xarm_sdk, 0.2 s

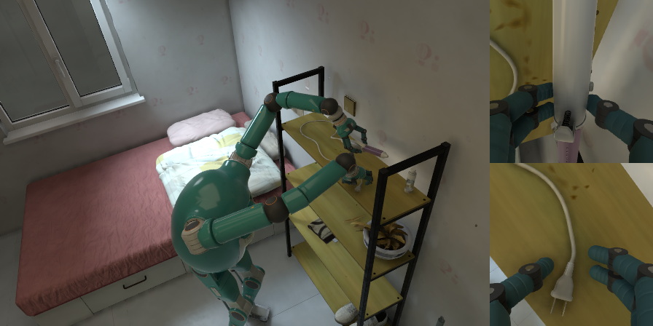R 571 215 1178, 19 53 -82, 94 14 31, 35, tips 0 -27 145, 12 25 146, -12 26 146. L 551 371 1241, 59 4 -81, 50 77 40, 27, tips 0 22 145, 12 -22 146, -12 -22 146. Camera 655 -923 2219, -36 69 -63, 92 36 -13
right.set_servo_cartesian([570.9, 215.0, 1178.3, 159.5, -28.3, 108.4])
right.set_gripper_position(239)
right.move_thumb(0.0, -26.8, 145.1)
right.move_index(11.5, 25.1, 145.9)
right.move_middle(-11.5, 26.4, 146.3)
left.set_servo_cartesian([551.3, 371.4, 1241.4, 153.6, 25.7, 134.9])
left.set_gripper_position(181)
left.move_thumb(0.0, 21.6, 144.6)
left.move_index(11.5, -22.1, 146.0)
left.move_middle(-11.5, -22.5, 146.4)

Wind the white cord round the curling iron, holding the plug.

right.set_servo_cartesian([570.6, 210.1, 1178.2, 161.4, -29.0, 105.5])
right.set_gripper_position(265)
right.move_thumb(0.0, -28.1, 145.3)
right.move_index(11.5, 27.9, 146.7)
right.move_middle(-11.5, 27.3, 146.1)
left.set_servo_cartesian([551.0, 371.3, 1241.8, 153.6, 25.7, 134.9])
left.set_gripper_position(82)
left.move_thumb(0.0, -0.4, 135.5)
left.move_index(11.5, -3.8, 139.7)
left.move_middle(-11.5, -2.7, 139.4)
